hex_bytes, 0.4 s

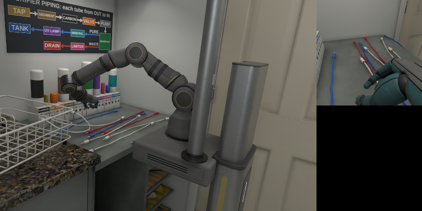R -306 349 1173, -26 74 62, 95 7 31, 8, tips 13 25 105, 13 54 105, 5 37 63. Base. Camera 447, 2 26 97, 100 -9 0

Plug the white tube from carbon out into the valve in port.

955BEB94145287DB4DE74800800800800800800800800800800800800
